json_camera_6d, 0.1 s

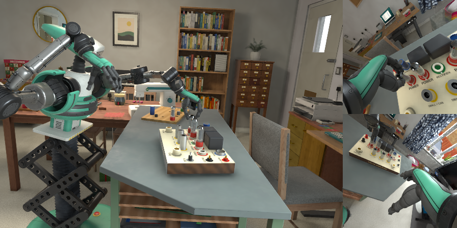R -251 -96 941, -4 97 24, 99 8 -14, 96, tips 15 -12 123, 21 106 124, 4 106 125, -13 107 122, -28 104 102. L 95 14 1189, -1 97 24, -98 4 -19, 19, tips 14 -30 124, 23 -62 124, 7 -66 124, -10 -43 56, -22 -42 51. Base. Camera 433, 5 -97 -24
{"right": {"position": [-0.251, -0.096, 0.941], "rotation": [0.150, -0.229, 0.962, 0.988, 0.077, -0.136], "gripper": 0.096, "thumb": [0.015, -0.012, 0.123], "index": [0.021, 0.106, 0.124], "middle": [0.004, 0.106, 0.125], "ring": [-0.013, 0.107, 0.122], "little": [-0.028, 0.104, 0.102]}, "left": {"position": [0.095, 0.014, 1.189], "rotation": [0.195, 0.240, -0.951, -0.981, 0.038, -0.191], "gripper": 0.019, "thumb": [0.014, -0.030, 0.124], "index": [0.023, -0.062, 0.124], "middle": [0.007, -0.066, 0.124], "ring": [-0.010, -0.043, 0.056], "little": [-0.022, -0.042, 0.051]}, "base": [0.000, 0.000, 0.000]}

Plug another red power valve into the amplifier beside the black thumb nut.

{"right": {"position": [-0.249, -0.096, 0.940], "rotation": [0.150, -0.229, 0.962, 0.988, 0.079, -0.135], "gripper": 0.096, "thumb": [0.015, -0.012, 0.123], "index": [0.021, 0.106, 0.124], "middle": [0.004, 0.106, 0.125], "ring": [-0.013, 0.107, 0.122], "little": [-0.028, 0.104, 0.102]}, "left": {"position": [0.094, 0.030, 1.194], "rotation": [0.195, 0.247, -0.949, -0.981, 0.027, -0.194], "gripper": 0.005, "thumb": [0.018, -0.059, 0.113], "index": [0.022, -0.051, 0.121], "middle": [0.006, -0.051, 0.119], "ring": [-0.010, -0.044, 0.055], "little": [-0.022, -0.042, 0.051]}, "base": [0.000, 0.000, 0.000]}
